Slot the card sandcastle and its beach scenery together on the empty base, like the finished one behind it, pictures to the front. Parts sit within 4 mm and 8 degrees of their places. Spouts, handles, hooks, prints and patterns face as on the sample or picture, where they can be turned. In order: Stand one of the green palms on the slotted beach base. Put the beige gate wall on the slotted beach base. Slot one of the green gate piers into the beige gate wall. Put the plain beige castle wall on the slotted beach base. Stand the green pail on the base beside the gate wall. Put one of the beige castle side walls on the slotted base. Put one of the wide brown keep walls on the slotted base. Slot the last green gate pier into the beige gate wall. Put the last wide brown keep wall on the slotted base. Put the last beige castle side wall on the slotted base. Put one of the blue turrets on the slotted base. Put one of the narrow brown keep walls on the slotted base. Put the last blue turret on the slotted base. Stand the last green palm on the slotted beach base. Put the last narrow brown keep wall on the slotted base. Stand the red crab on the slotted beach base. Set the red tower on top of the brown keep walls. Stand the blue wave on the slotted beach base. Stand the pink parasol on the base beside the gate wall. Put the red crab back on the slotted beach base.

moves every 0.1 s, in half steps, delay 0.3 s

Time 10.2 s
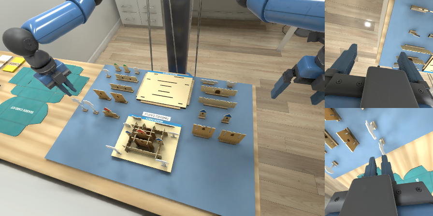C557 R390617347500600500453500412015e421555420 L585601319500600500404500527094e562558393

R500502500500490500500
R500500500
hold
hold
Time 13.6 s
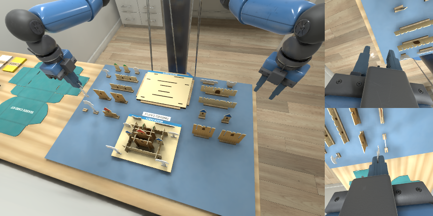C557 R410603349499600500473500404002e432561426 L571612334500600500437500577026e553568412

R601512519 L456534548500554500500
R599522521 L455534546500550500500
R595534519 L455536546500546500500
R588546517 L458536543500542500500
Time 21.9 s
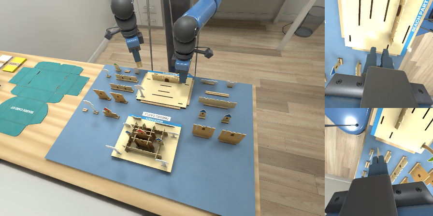C557 R461620393499600500540500408001e443573469 L512628364499600500527500596015e545573437

R587500460500438500500 L580502443
R580502464499446498500 L574508448
R568502471499454498500 L562512455
R546504480499466498500 L541512471
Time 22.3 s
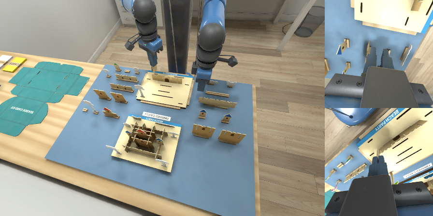C557 R478620386499600501578501437001e447572459 L528629353499600500527500596015e545572431

R525504489500478497500 L520512486
R509502498502490499500
L500502500
hold
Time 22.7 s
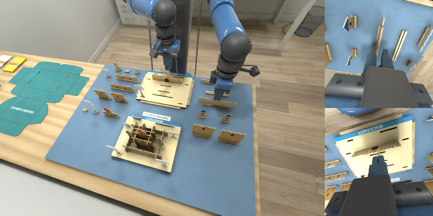C557 R493621379499600500595501468001e454570449 L542631344499600500527500596015e546571424

hold
R500504500 L500510500
R502510499 L498520501
R500512500 L498526501
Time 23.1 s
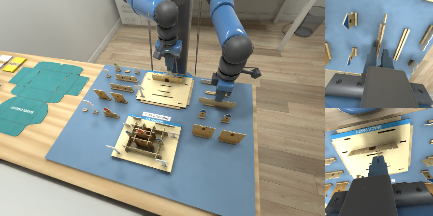C557 R494621379500600500596500473001e455569448 L542632343500600500527500596015e546571423

R500512500 L500530500
R498518501 L500524500
R500528500 L500516500
R500532500 L500508500
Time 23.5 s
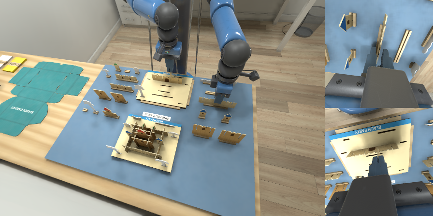C557 R494623379500600500596500473001e455569448 L542636343500600500527500596015e546571423

R498532501
R498534501
R498532501
R500520500
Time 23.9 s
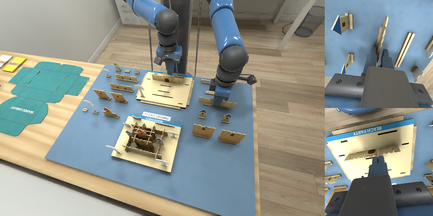C557 R494629379500600500596500473001e455569448 L542640343500600500527500596015e546571422

hold
R498508501
hold
hold
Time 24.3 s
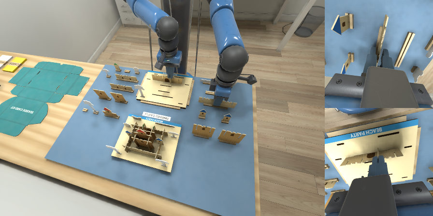C557 R494633379500600500596500473002e455569448 L542640343500600500527500596015e546571422

hold
R498508501500500500511 L500500500500500500485
hold
hold
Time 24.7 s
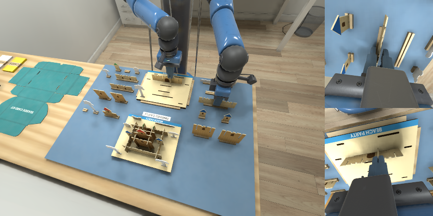C557 R494633379500600500596500473001e455569448 L542640343500600500527500596015e546571422

hold
hold
hold
R500490500 L500492500
R500474500 L500480500
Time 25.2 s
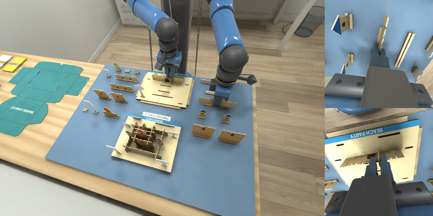C557 R494634379500600500596500473012e455569448 L542640343500600500527500596002e546571423

R498462501500502500500 L498470501
R497458503500508500500 L494464502
R484466509500520500503 L477468507
R462478520500534500500 L452480515
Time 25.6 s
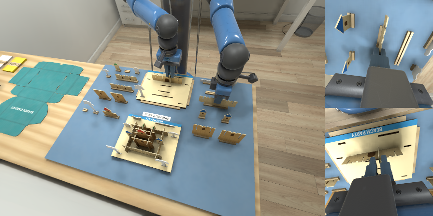C557 R494630379500600500596500472012e455569448 L542637343500600500527500596002e546571423

R441490529500548500500 L430490520
R430496536500556500500 L414494523
R425500538500562500500 L407498524
R425502538500570500500 L407500524
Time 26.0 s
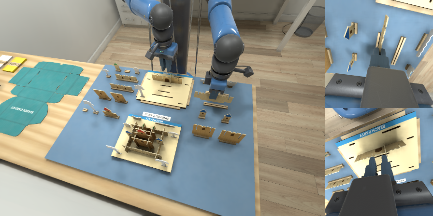C557 R488624382500600500589500454015e452570452 L535632345500600500527500596002e545571424

R425506538501574502500 L409500525501500502500
R426510537501574502500 L409500525
R427514538501572502500 L409500525
R427516538500568500500 L409502522
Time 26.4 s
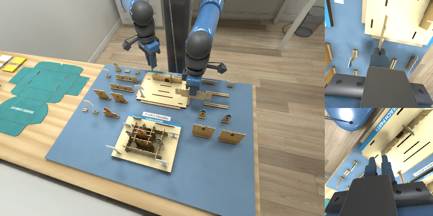C557 R469624391500600500549500413015e444573467 L512631351501600500527500596002e541571426

R433522533500560500500 L414506523
R447528527501554502500 L423510521
R463526518500544503500 L443514517
R484522509500530503500 L467514507
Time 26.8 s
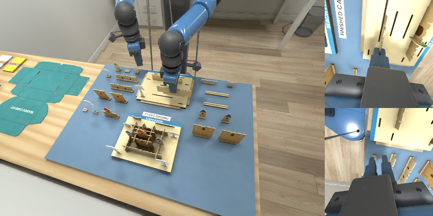C557 R453628399501600500499500400015e441572478 L492632356500600500527500596002e535570424

R497514503500518500500 L487512503
R500506500
L500500500
hold
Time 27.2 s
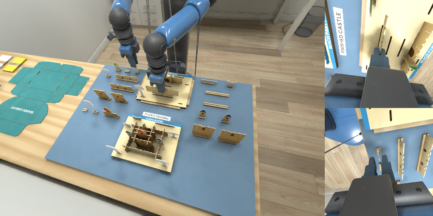C557 R448633402500600500475500403015e442572481 L483635359500600500527500596002e532569422

R500498500
hold
hold
hold
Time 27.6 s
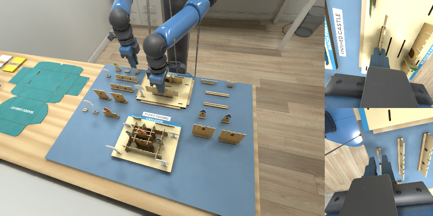C557 R448633402500600500473500404015e442572481 L483635359500600500527500596002e532569422

R500498500
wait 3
R500508500 L500504500
R501520502 L500510500
R501528502 L500512500
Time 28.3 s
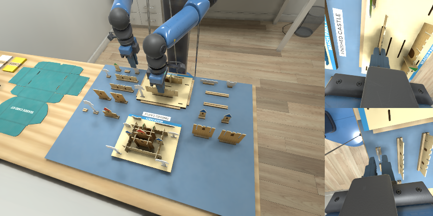C557 R448633402500600500473500404015e442572481 L483635359500600500527500596002e532569422

R500530500 L500512500
R500524500 L500516500
R500516500 L500520500
R500508500 L501514502
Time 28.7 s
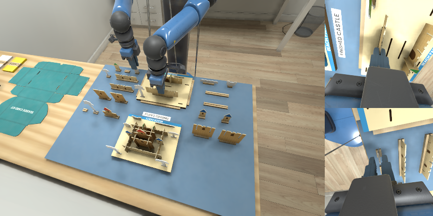C557 R448638402500600500473500404015e442572481 L483637359500600500527500596002e531569422

hold
hold
hold
R499500498500500500485 L500506500500500500510
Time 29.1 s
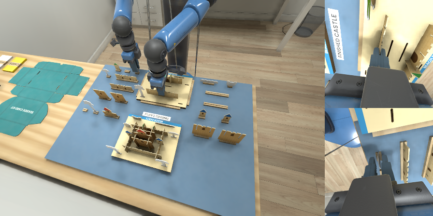C557 R448641402500600500473500404015e442572481 L483639359500600500527500596002e531569421

hold
hold
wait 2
L500502500
R500498500 L500490500
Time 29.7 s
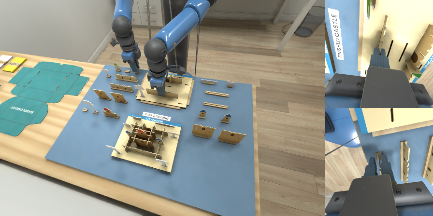C557 R448641402500600500473500404002e442572481 L483640359500600500527500596011e531569421

R500494500 L500474500
R500490500 L505456496
R500484500 L515442487
R502478499 L534440471502500499503
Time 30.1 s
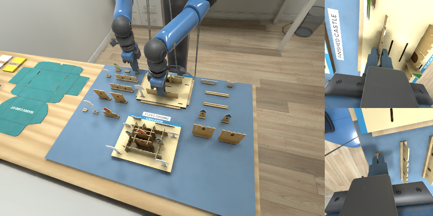C557 R448641402500600500473500404002e442572481 L483639359500600500527500596012e531569422

R504478499 L555450451
R509478492501500502500 L569462436500500500500
R515480487 L575472431
R523484481 L578480431
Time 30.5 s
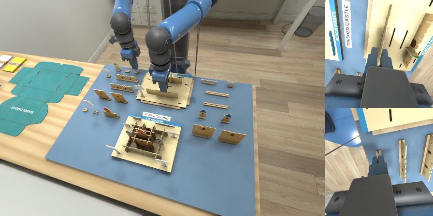C557 R449636401500600500473500404002e442572481 L490625352500600500527500596012e533569420

R529490475 L578484431
R531494471 L577490430
R532498470 L578494428
R534502471 L578496428
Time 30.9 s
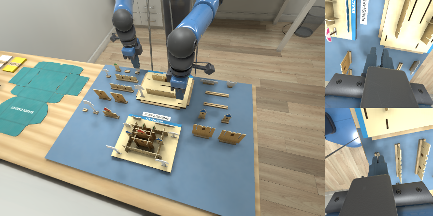C557 R452633398499600500473500404002e442572478 L505621339500600500527500596015e535568414

R532504473 L578498428
R529506475 L578498428
R523508481 L578500431
R518508484 L575502434
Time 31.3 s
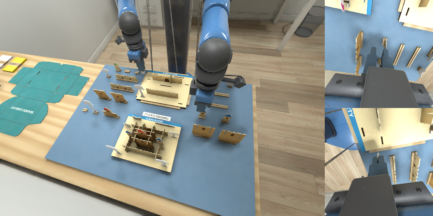C557 R461633391499600500473500404002e443573469 L525620321500600500527500596015e539562399

R512508490 L567506437
R508508494 L552512450
R503508497 L532514470
L515510487
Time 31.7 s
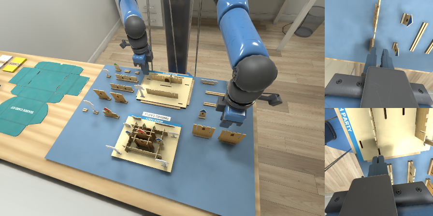C557 R465635387499600500473500404002e444573465 L540620307500600500527500596015e543556389

L503504497
hold
hold
hold
